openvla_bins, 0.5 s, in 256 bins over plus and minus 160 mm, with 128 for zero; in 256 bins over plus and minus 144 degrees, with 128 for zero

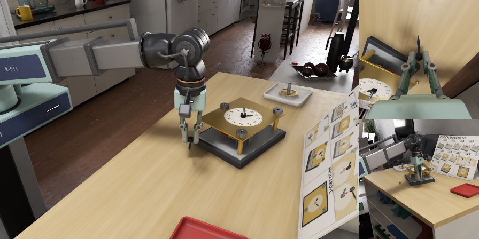R 28 41 758, 2 87 50, -99 -4 11, 15. Base. Camera 489, -1 -87 -50

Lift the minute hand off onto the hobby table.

128 156 145 128 128 128 0 128 128 128
